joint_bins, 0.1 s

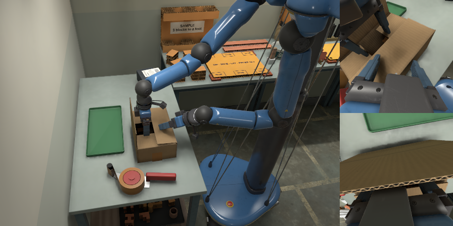R joints -29 47 36 0 -82 22, 602 77 108, 1 0 -100, 12 -99 0, 94. L joints -9 -14 107 24 -48 -58, 492 81 112, 66 -41 -63, -71 -61 -34, 81. Torso joints 789. Base. Camera 595 1050 1048, -9 -75 -66, -100 9 3

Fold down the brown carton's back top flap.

128 128 128 128 128 128 255 128 128 128 128 128 128 220 128 128 128 128
